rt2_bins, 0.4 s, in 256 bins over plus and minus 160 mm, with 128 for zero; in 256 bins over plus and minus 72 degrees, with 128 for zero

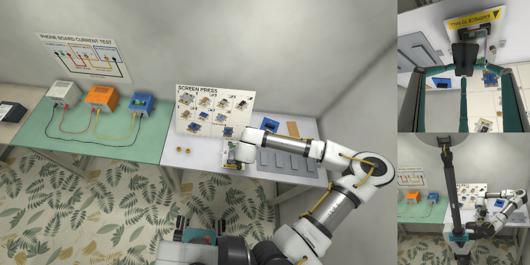R 536 -193 80, 50 -14 -85, 63 73 25, 44, tips 0 -30 199, 27 20 199, -19 11 198. Base. Camera 84 -1 996, 50 5 -87, 10 -100 0

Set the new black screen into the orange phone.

0 130 146 117 128 129 143 213 128 128 128 128 128 128 128 128 128 128 128 128
